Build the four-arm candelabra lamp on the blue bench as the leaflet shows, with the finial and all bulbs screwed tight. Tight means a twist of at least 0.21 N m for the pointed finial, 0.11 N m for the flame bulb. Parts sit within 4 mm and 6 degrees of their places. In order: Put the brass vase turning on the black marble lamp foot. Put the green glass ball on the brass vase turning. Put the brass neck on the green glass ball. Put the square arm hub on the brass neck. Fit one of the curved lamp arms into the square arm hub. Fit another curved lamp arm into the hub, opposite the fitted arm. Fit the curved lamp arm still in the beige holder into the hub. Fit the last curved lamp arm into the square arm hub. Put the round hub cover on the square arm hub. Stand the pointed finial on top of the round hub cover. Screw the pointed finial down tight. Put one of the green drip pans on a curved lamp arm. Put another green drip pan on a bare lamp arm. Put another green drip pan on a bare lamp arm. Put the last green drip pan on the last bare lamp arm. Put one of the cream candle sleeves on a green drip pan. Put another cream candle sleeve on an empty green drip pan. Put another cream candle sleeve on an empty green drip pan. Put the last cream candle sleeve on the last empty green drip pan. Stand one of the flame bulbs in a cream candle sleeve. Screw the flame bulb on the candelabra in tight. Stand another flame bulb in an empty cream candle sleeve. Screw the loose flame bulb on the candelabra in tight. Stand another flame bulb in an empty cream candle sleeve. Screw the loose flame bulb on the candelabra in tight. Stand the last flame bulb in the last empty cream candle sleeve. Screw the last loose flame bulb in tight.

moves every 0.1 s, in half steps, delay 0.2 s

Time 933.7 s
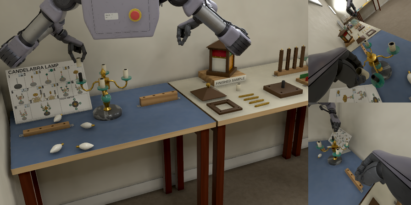C523 R535615704475594478424495564000t515541624i521552625m505549625r488541560l473539555e591599628 L400631691500600500407500463017t516470624i522436625m505439625r488457556l472460551e348593608

hold
L498518502502500500500
L496534502
L498530500502498500500
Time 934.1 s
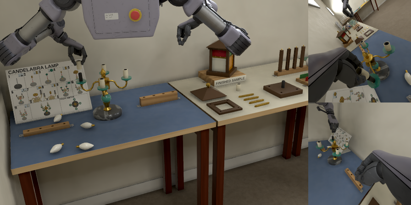C523 R535615704475594478424495564000t515541624i521552625m505549625r488541560l473539555e591599628 L400632690501600501407501464017t516470624i522436625m505439625r488457556l472460551e349594608

L498516500
L500506502
L502506502
L500506500
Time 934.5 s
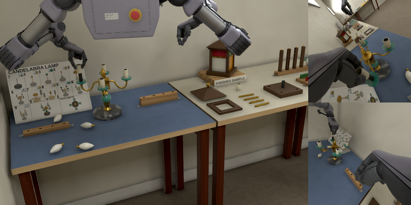C523 R535615704475594478424495564000t515541624i521552625m505549625r488541560l473539555e591599628 L399637690501600502407501463017t516470624i522436625m505439625r488457556l472460551e352598606

L498508500t502475491
L500510500
L502510500
L500510500
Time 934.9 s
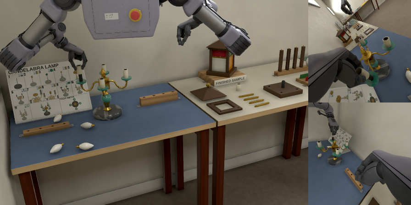C523 R535615704475594478424495564000t515541624i521552625m505549625r488541560l473539555e591599628 L399638690501600502407501463017t516470624i522436625m505439625r488457556l472460551e354600606

L498508500
L500506500
hold
hold
